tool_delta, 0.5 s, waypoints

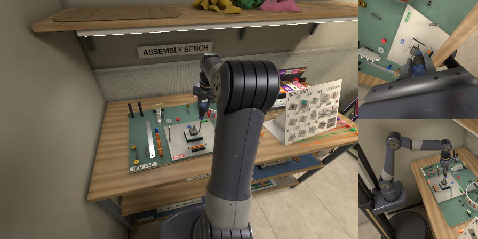R 120 464 559, -1 100 -2, 88 0 -47, 31. Base. Camera 688, 0 70 72, 100 0 0

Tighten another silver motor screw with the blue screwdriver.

R496502484500501486491 B500500500
